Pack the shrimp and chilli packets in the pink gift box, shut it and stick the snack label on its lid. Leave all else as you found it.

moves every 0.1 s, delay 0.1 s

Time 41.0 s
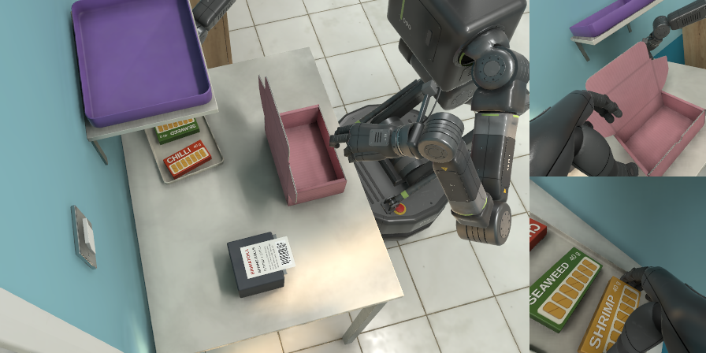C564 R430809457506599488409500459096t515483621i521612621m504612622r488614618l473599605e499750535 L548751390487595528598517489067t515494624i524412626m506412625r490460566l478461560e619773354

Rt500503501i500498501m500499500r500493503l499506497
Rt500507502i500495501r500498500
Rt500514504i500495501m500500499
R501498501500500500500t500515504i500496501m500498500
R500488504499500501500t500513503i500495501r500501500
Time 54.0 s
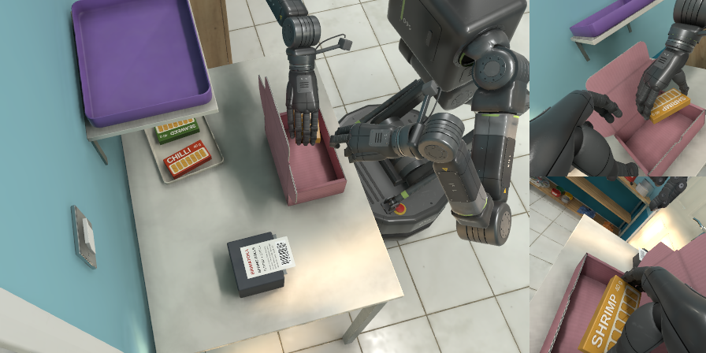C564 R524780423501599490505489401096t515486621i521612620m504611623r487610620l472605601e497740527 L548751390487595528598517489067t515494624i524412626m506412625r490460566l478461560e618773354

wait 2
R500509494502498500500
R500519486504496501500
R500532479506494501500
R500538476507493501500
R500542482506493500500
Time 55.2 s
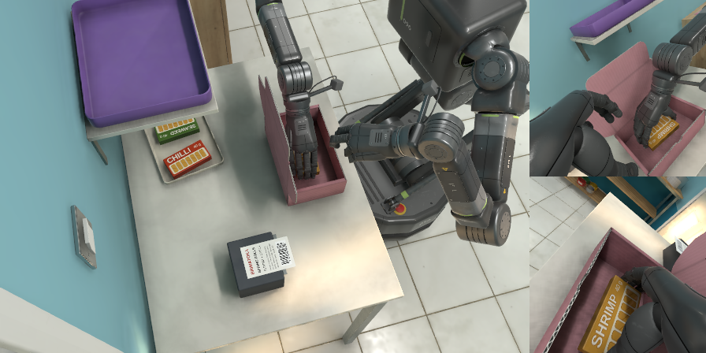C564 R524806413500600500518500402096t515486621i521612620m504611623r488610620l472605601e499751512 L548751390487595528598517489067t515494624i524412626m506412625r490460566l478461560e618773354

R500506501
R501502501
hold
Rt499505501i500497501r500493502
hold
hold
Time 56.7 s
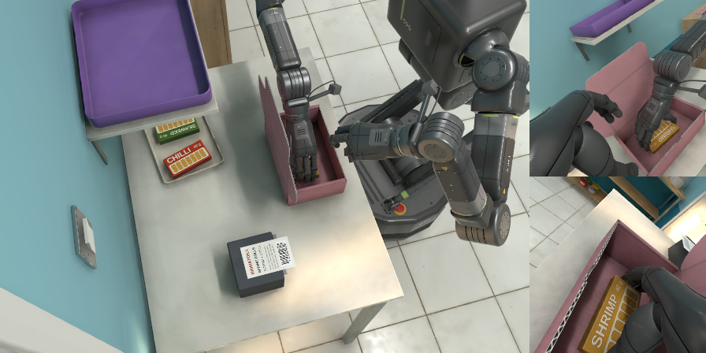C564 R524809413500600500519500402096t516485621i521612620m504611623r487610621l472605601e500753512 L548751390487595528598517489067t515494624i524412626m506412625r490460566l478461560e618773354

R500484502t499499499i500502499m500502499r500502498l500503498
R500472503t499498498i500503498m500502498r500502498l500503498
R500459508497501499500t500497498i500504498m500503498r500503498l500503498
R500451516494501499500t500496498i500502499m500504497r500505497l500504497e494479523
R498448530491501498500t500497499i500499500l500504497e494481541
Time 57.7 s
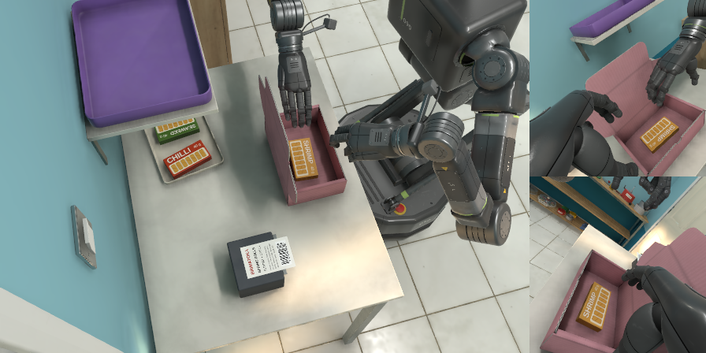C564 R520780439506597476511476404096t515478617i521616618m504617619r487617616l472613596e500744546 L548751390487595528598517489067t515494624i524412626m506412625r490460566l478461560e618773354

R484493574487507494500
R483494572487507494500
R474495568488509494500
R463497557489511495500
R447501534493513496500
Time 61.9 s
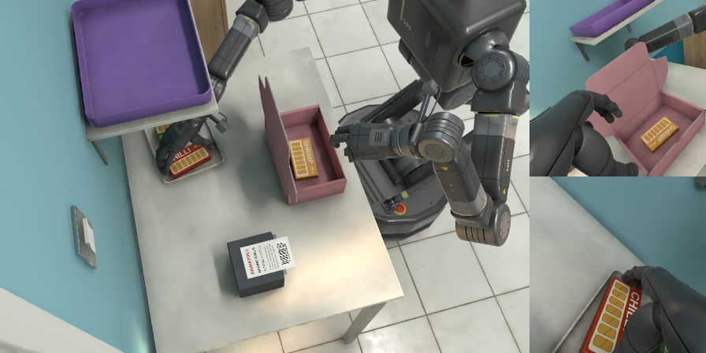C564 R446809412506599487415498447096t515479618i521615619m504615621r488615617l472609599e503752500 L548751390487595528598517489067t515494624i524412626m506412625r490460566l478461560e618773354

Rt500506503m500495503r500494503l500497502
Rt500501501i500501500m500495503r500499500l500496502
Rt500503501i500499500m500499500r500499500l500502499
Rt500508502i500497501r500498500
Rt500513503i500495502m500498499r500499500
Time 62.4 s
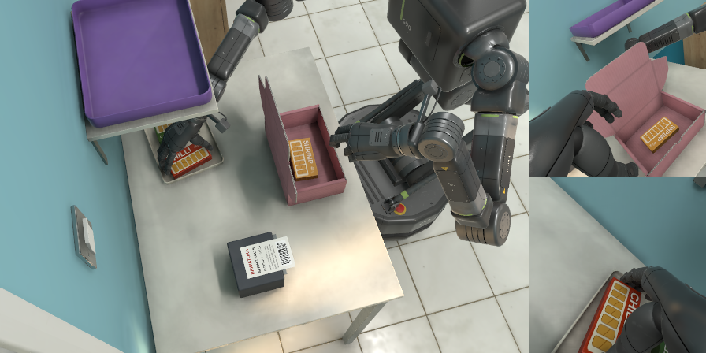C564 R446809412506599487415498447096t515480620i521611621m504610624r488610620l472600605e503752500 L548751390487595528598517489067t515494624i524412626m506412625r490460566l478461560e618773354

Rt500513503i500494502m500496500r500498501
Rt499510502i500492503m500494501
R500490503r500496501
R500479506499500501500t498508502r500495501e495488509
R497470518496500505500e488485529
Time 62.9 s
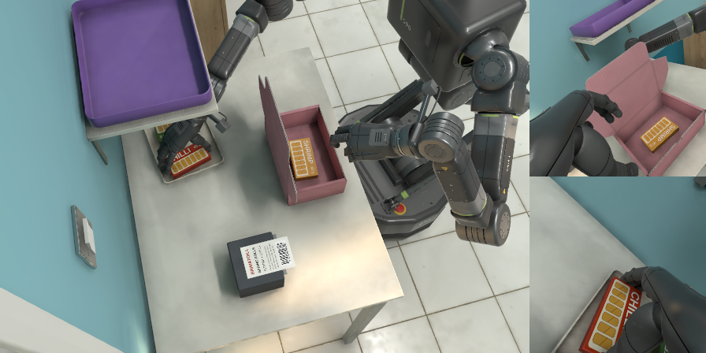C564 R446809412506599488415498447096t516486622i521612621m504611623r488611620l472604603e503751500 L548751390487595528598517489067t515494624i524412626m506412625r490460566l478461560e618773354

R495470533494500509500
R494473550492495510500r500498501
R496474560490488510500
R498475567490482510500e502496585
R499476567490479509500e509493579
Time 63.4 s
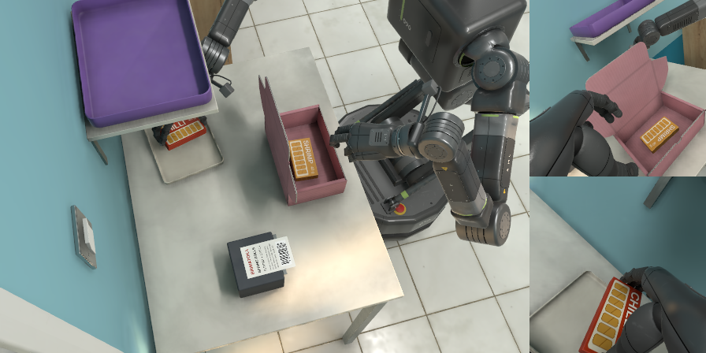C564 R444795429494597477420481442096t515485621i521611621m504610623r488611620l472604603e498747527 L548751390487595528598517489067t515494624i524412626m506412625r490460566l478461560e618773354

R505477565490478508500t498508502r500496501
R514480561490479507500
R526480556491479507500e527511561
R542482547493480505500
R556485538494481503500
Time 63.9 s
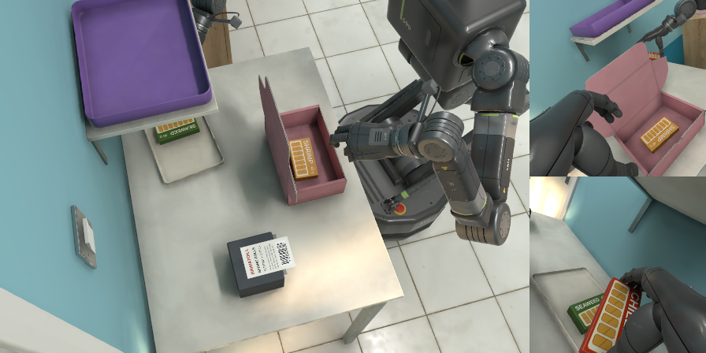C564 R448785459492591459448461424096t515485621i521611622m504610623r488610620l472604603e506746563 L548751391487595528598517489067t515494624i524412626m506412625r490460566l478461560e618773354

R566487529495483501500
R569489524497484501500
R570490522497485500500
R570491521497485500500
R571491518498485500500
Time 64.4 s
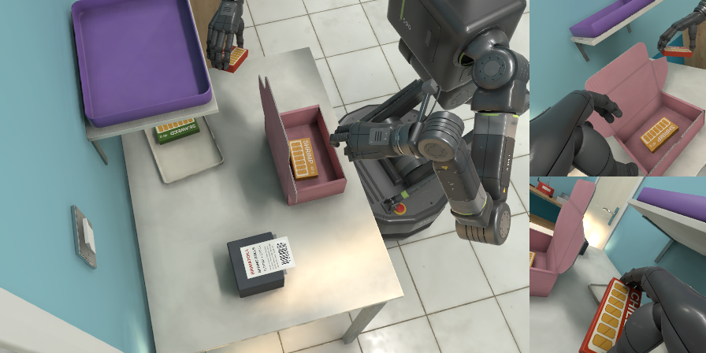C564 R479779474501587451473453416096t515485621i521611622m504610623r488610620l472604603e522746585 L548751391487595528598517489067t515494624i524412626m506412625r490460566l478461560e618773354

R569491506500485500500
R562494482504487499500e496497497
R552498458508489499500e469509473
R537501439512492499500
R525503429514496499500
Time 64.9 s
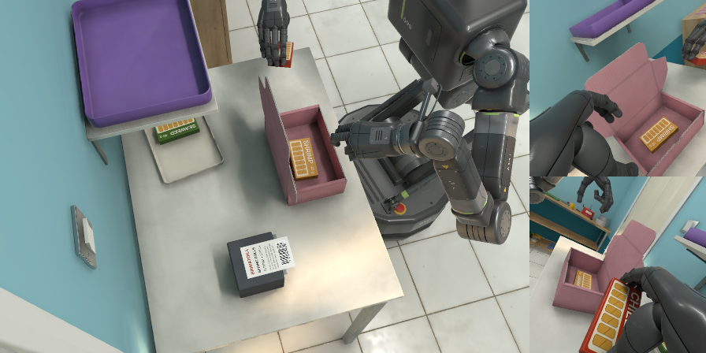C564 R512776472512589456493456410096t515485621i521611622m504610623r488610620l472604603e526743589 L548751391487595527598517489067t515494624i524412626m506412625r490460566l478461560e618773354

R519504425514498500500
R519504427514498501500
R518503433513498500500t497508502m501495501r501497501e466498409
R516502441511499500500e478493421
R512502456508499500500
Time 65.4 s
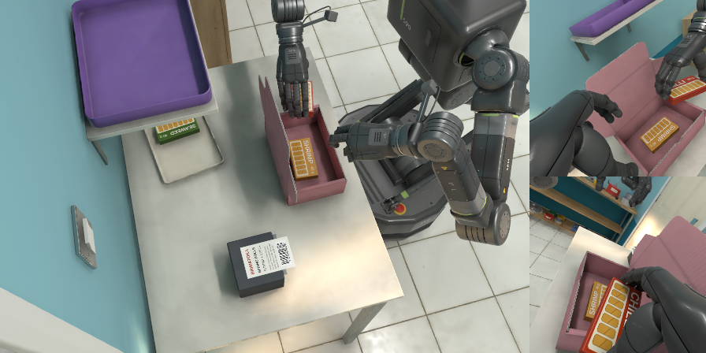C564 R523779437514597480499480402096t515484621i521610622m504610623r488610620l472604603e500748547 L548751390487595528598517489067t515494624i524412626m506412625r490460566l478461560e618773354

R508501471505500501500
R504499487502500500500
Rt500508502i499494502r500496501
hold
hold
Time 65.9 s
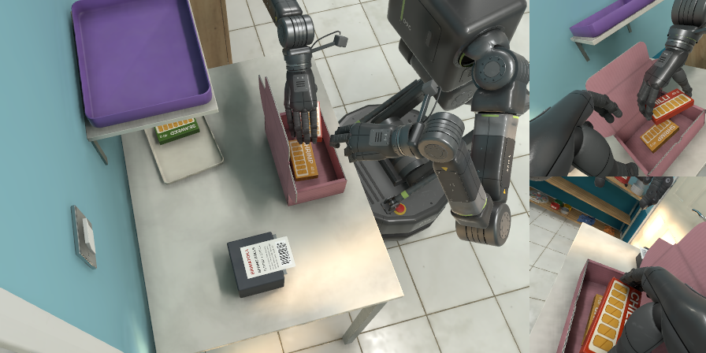C564 R526780424514598488500488401096t514484621i521610622m504610623r488610620l472604603e497746529 L548751390487595528598517489067t515494624i524412626m506412625r490460566l478461560e618773354

R500510491502499500500
R499522481505498500500
R500535474507497501500
R499539475507497501500
R500540484
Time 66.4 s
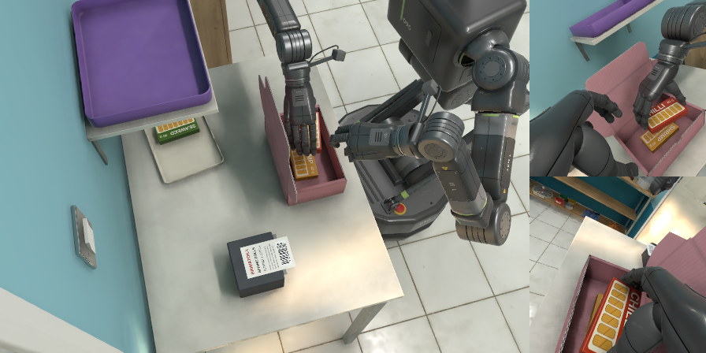C564 R526787418514599494502494400096t515484621i521610622m504610623r488610620l472604603e498749521 L548751390487595528598517489067t515494624i524412626m506412625r490460566l478461560e618773354

R500535494502499500500e505514490
R500526500
R500516501
R501508501
hold
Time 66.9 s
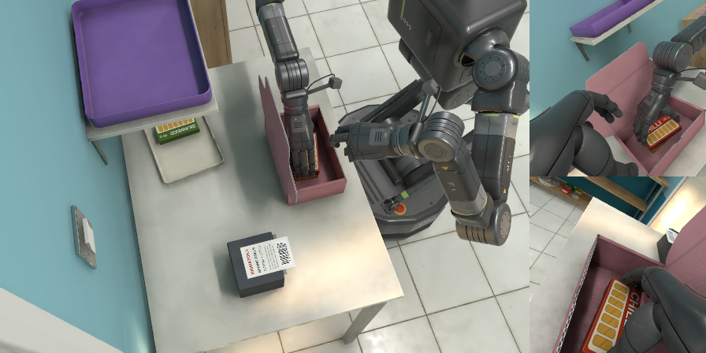C564 R526803414514599499504499400096t515484621i521610622m504610623r488610620l472604603e500755515 L548751390487595528598517489067t515494624i524412626m506412625r490460566l478461560e618773354

hold
hold
Rt500504501i500497501m500498501r500498501
R500497501t500499500i500500501m500499500r500500501
R500496501t500499499i500501499m500501499r500501499
R500494501t499498499i500501499m500502499r500501499l500502499
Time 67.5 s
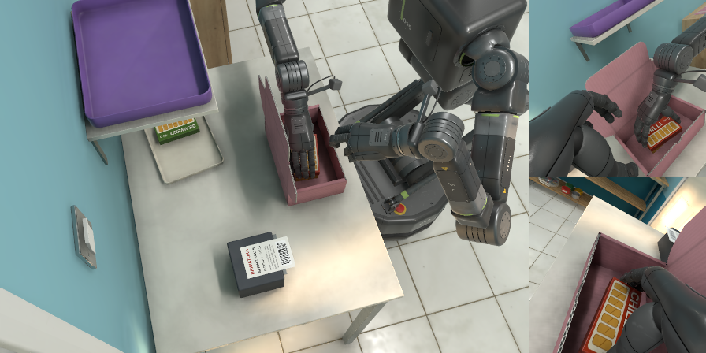C564 R526804414514599499504498400096t515482621i521612621m504610623r488611620l472604603e500756515 L548751390487595528598517489067t515494624i524412626m506412625r490460566l478461560e618773354

R501485502t500499499i500502498m500503498r500502498l500503498
R501474504499500500500t500498499i500505497m500503498r500503498l500504497
R501463510496500500500t500496497i500510494m500504497r500504497l500507495
R500457518494501500500i500508495r500504498
R500452531492506499500l500505496
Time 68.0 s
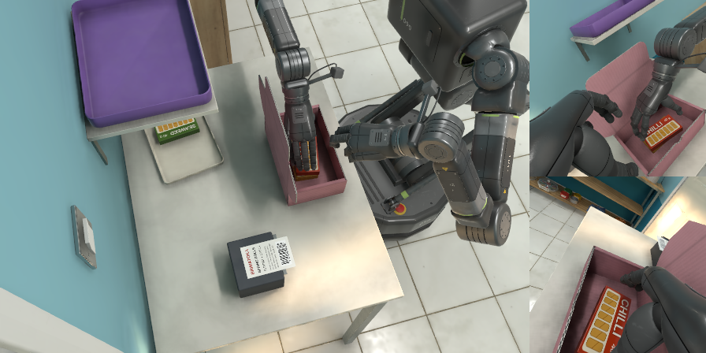C564 R526793416514599496504495400096t515479618i520614620m504615620r488615617l473608600e499752517 L548751390487595528598517489067t515494624i524412626m506412625r490460566l478461560e618773354

R499451542492511498500l499504497e496481550
R497454552494517497500i501503497
R494458557496520496500i501503497
R486464558497520495500i501503497
R477467556498518496500i500504497
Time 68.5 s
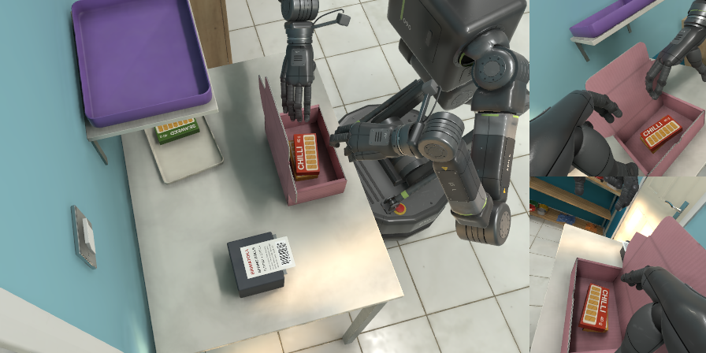C564 R524771438515597481479484403096t515477617i521615620m504616619r488616616l472613596e499743542 L548751390487595528598517489067t515494624i524412626m506412625r490460566l478461560e618773354

R467472553499515497500i500504497
R460476550499512497500i500504497e525487555
R455478548499510497500
R454478547499509498500
R456480544499508499500
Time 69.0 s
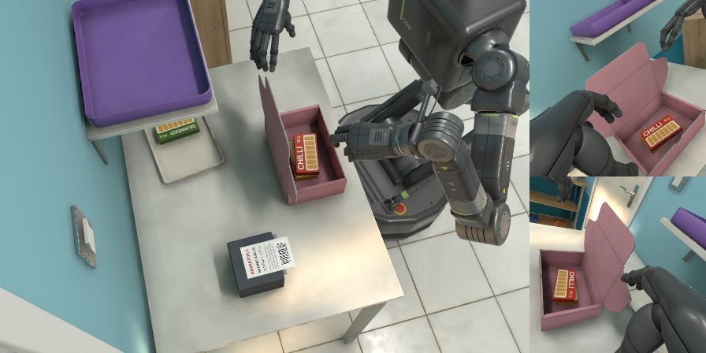C564 R506758463515596475457483411096t515477617i521615620m504616619r488616616l472614596e509737570 L548751391487595528598517489067t515494624i524412626m506412625r490460566l478461560e618773354

R462483538499507499500
R471486529500505499500
R480490520500504499500
R490494510
R497498504
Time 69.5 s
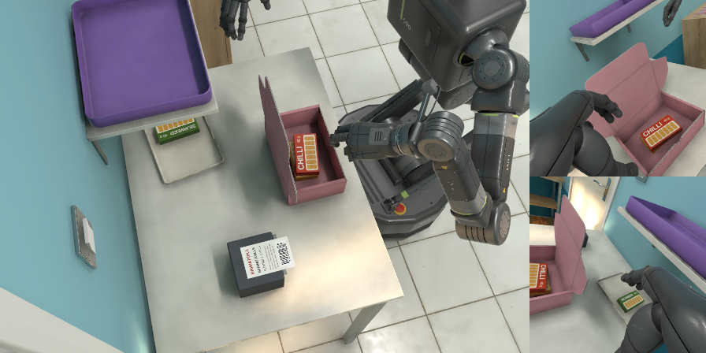C564 R490751478514595472448483416096t515477617i521615620m504616619r488616616l472614596e518736582 L548751391487595528598517489067t515494624i524412626m506412625r490460566l478461560e618773354

hold
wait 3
R502499499
L501499499
hold
Ri500503497
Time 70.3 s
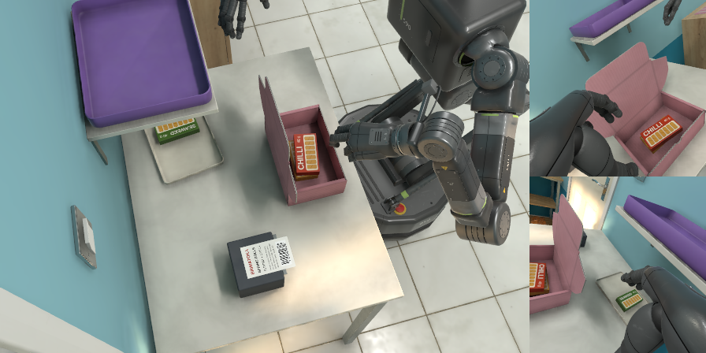C564 R490751478514595472448483416096t515477617i521615620m504616619r488616616l472614596e518736582 L548751390487595528598517489067t515494624i524412626m506412625r490460566l478461560e618773354

R501499500i500503497
Ri500503497
hold
B496506496
Ri501504497 B489516490
B482529483
L507499497 B475539479
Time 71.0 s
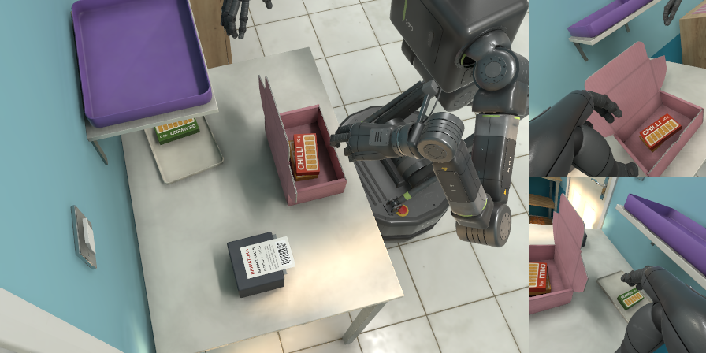C564 R493752479514595472446483417096t515477617i521615620m504616619r488616616l472614596e522736582 L549751390488595528598516487067t515494624i524412626m506412625r490460566l478461560e619773352

Ri500504497 B471546474
Ri500504497 B467551471
Ri500504497 B467553470
Ri500503497 B468552470
Ri500503497 B471547473
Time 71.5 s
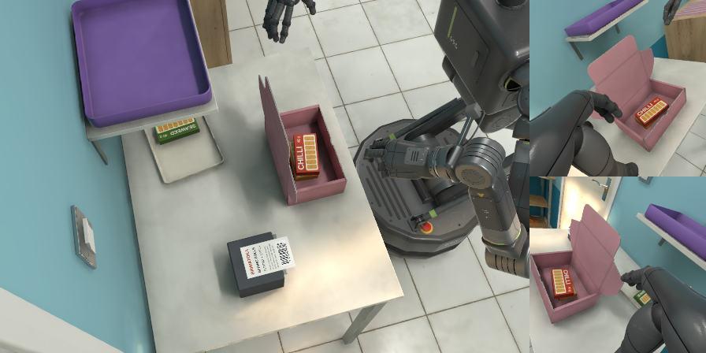C564 R520751473510595471438483423096t515477617i521615620m504616619r488616616l472614596e557736574 L567751379490595529596517478067t515494624i524412626m506412625r490460566l478461560e632773336

Ri500503497 B475540477
Ri500504497 B480531482
Ri500504497 B488519488
B495508495
hold
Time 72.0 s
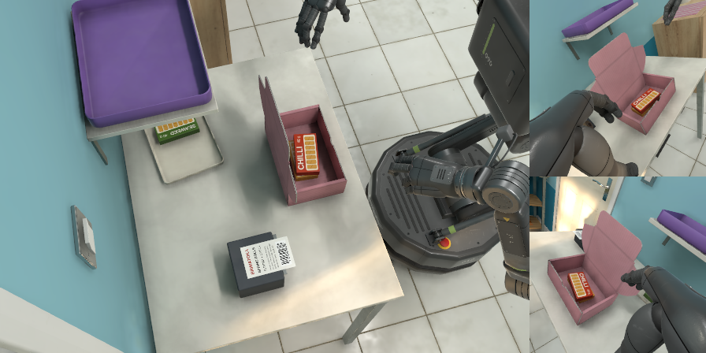C564 R538750468508595470433483428096t515477617i521615620m504616619r488616616l472614596e583736566 L578751371492595530594517471067t515494624i524412626m506412625r490460566l478461560e639773323

hold
hold
hold
hold
hold
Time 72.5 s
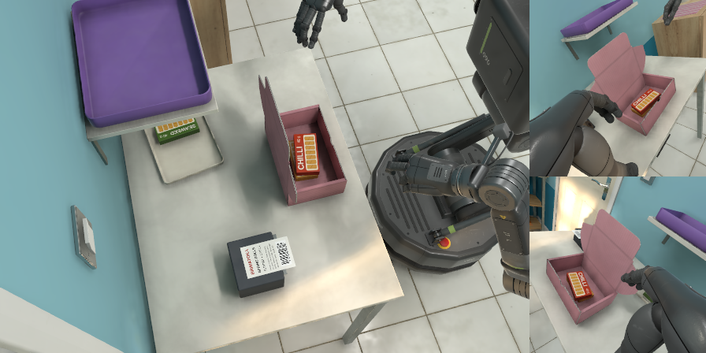C564 R536751469508595470433483428096t515477617i521615620m504616619r488616616l472614596e583736566 L577751372492595530594517471067t515494624i524412626m506412625r490460566l478461560e639773322

hold
hold
Rt500500501i501503498
Rt501502502i501500499m500499501r500492502l500499501
Rt501506504i502496502m501496503r500460501l501479510
Rt500510505i502493503m502492505r501434480l505444505
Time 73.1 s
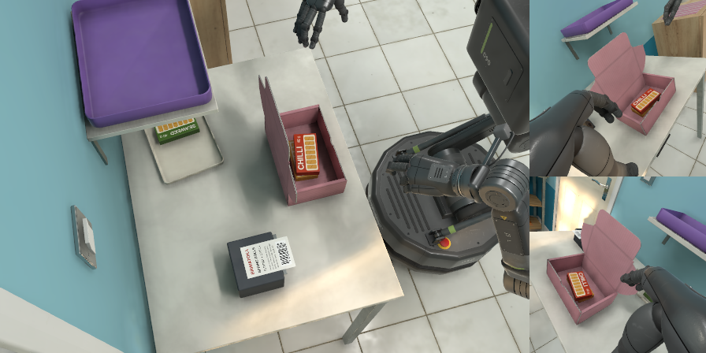C564 R536751469508595470433483428096t515478618i521613621m504616620r488611617l472612597e583736565 L577751372492595530594517471067t515494624i524412626m506412625r490460566l478461560e639773322

Rt500509504i502494502m502492504r502437456l507430477
Rt500505502m501494503r501466456l505452456
Rt500502501l502482463
Rr501499488l500498482
Rl501500497
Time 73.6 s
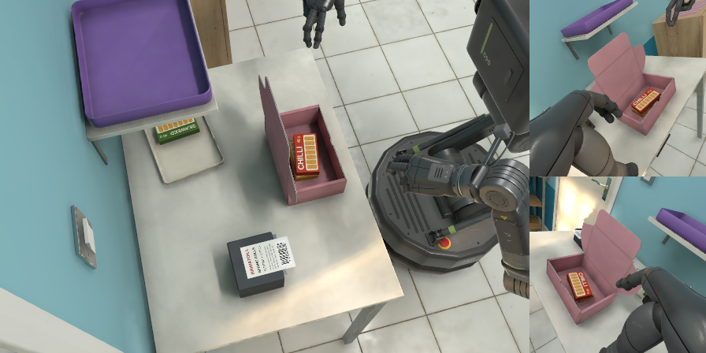C564 R536751469508595470433483428096t515488623i523601626m506606625r490540572l478539564e583736565 L577751372492595530594517471067t515494624i524412626m506412625r490460566l478461560e639773322

Rr500501497l501500498
R498496494500502501500t500505502i501497500m500494500r500500498l501501498 L495500498503498500500t500495500i500505500m500506500
R492491483500506502500t500511501i501492500m500489500 L483502496508493501500t500489500i500510500m500511500
R485486468500511503500i500493499m500488500 L468506492514487501500t500488500i500511500m500512500
R478480454501516504500t500512500i500495498m500488500 L454509488520482502500t500489500i500511500m500507500
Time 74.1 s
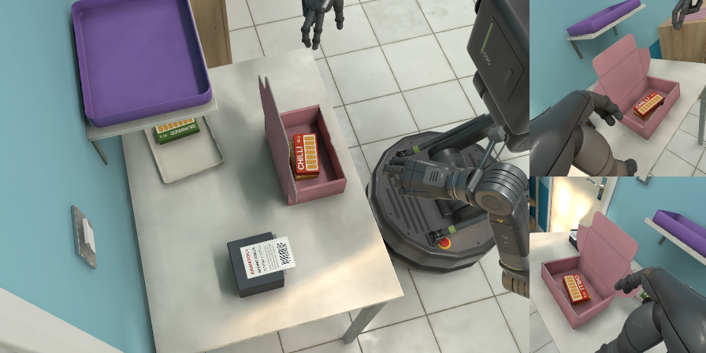C564 R534749465505595470430482431085t515496625i524594627m506598625r490540566l479539560e581736563 L572751371490593536596519478053t515487624i524419626m506420625r490460566l478461560e639774323

R474476446501520504500t500512500i500493499m500488500 L446511486524479502500t500497500i500505500m500505500
R472474441501522505500t500513500i500489500m500488500 L441512485526477502500t500498500i500503500m500503500e487529526
R471473439500522506500t500512500i500488500m500488500 L439512486527476502500i500502500e483528531
R470473438501522507500t500511500i500488500m500488500 L438513487527475503500t500494499i500505499m500503499r500500498l500500498e481527534
R469478443501520506500t500499500i500499500m500499500 L440512489523478503500t500499500i500501500m500501500r499500500l501500500
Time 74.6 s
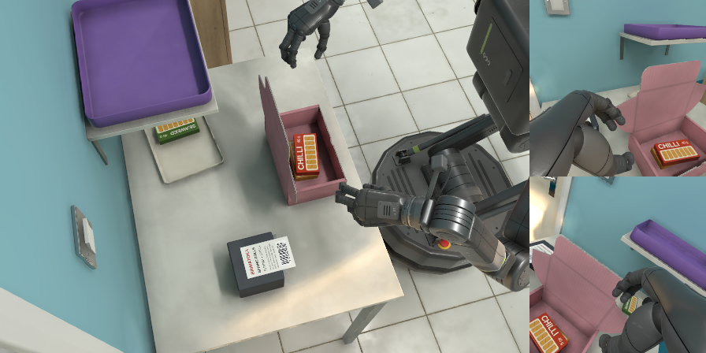C564 R519738437489595472412477458051t515514624i524580625m506579625r490540566l479539560e560728538 L543757365469571564595521523038t515480624i524428626m506427625r490460566l478461560e634786334

R467489449500516504500t500504500i500498500m500498500r500500499l500500499e484482435 L443514491517483502500t500499500i500499500
R468499461500510503500t500500499i500497500m500497500r500501500 L451512494510490501500r500500501l500500501
R473506475500505502500t500504500i500495500r500501500 L463509498505495501500
R483507487t500504500i500496500r500500501 L477504500
R492504496i500499500r500499500 L490500501
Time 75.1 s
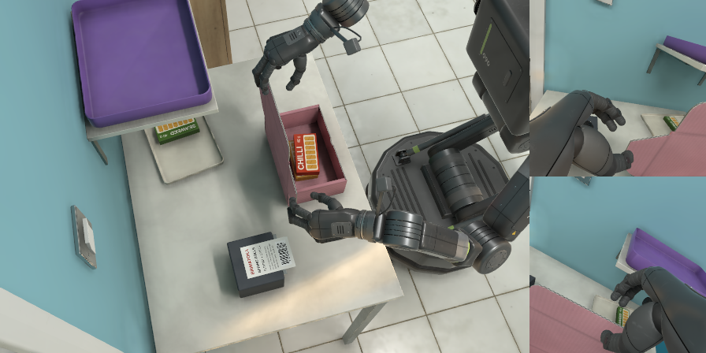C564 R504735416479595477407473476041t515518624i524574625m506573625r490541566l479539559e552720509 L518763361454555570588515545036t515478624i524428625m506428625r490460566l478461560e623791346

Rt500508499i500497499m500496499r500500498l500500499
Rt500499500i500499500m500499500r500500499l500500501 L501498501
Rt500503500i500497500m500498500l501500500
Rt500498500i500501500m500502500r500500501l500500501
hold
Rt500499500i500501500
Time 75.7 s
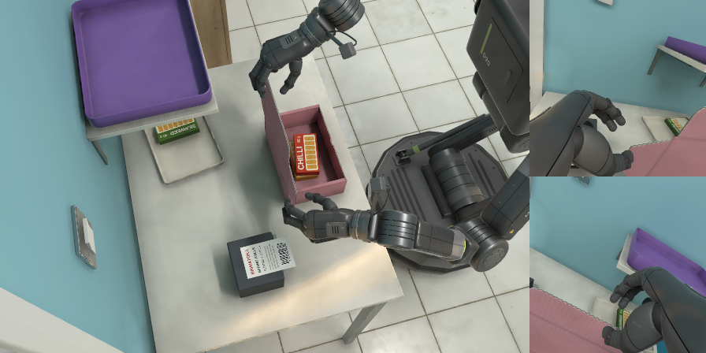C564 R503736416478595476407473476033t515523624i524571625m506571625r490540565l479539559e552721508 L517763362454555570588516546036t515478624i524428625m506428625r490460566l478461560e621791346

R501498502
hold
L500498501
hold
hold
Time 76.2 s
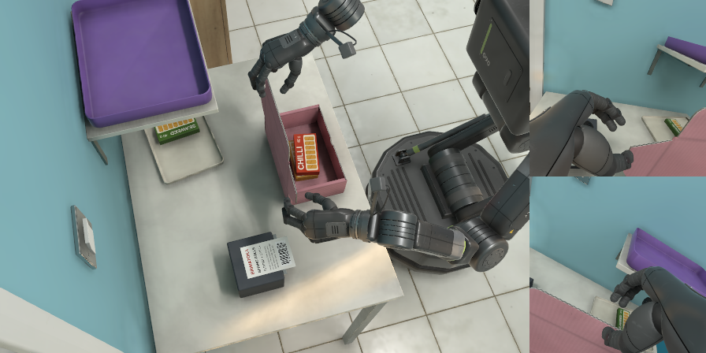C564 R503736416478595476407473476035t515522624i524572625m506573625r490540566l478539560e552721508 L517763362454555570588516546036t515478624i524428625m506428625r490460566l478461560e621791346

R500505501t500502500i500498500m500498500 L501499501
R500512501t500504500i500496500m500496500
R501517501t500504500i500496500
R501517501t500504500i500496500m500496500
R501514501t500503500i500496500m500496500
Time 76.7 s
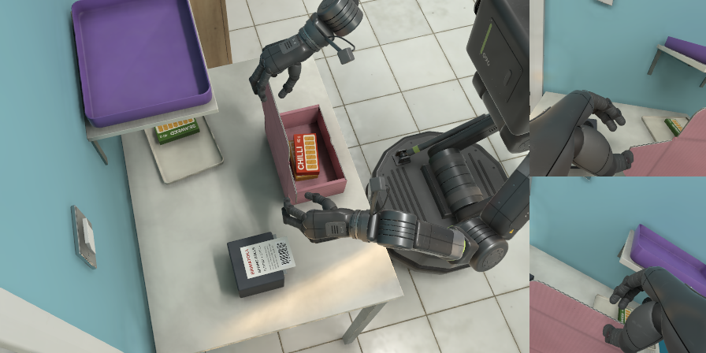C564 R503741416478595477407473476028t515525624i524568625m506569625r490540566l478539560e552724508 L517763362454555570588516546036t515478624i524428625m506428625r490460566l478461560e621791346

R501511501t500503500i500496500m500496500
Rt500503500i500496500m500496500
R501501501t500503500i500495500m500496500
Rt500503500i500495500m501496500
Rt500503500i500495500m501496500
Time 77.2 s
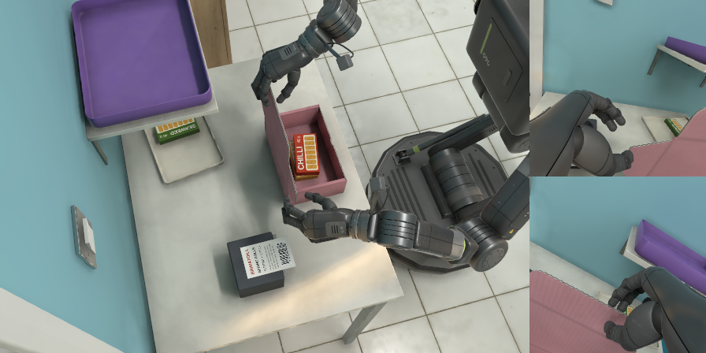C564 R503745416478595476407473476017t515530624i524562625m506563625r490540566l478539560e551727509 L517763362454555570588516546036t515478624i524428625m506428625r490460566l478461560e621791346

Rt500504500i500495500m500496500
Ri500495500m500496500
Rt499504500i500495500m500495500
R501499501500500502500t499504500i500495500m500495500
R505500502498501507500t500504500i500496500m500495500
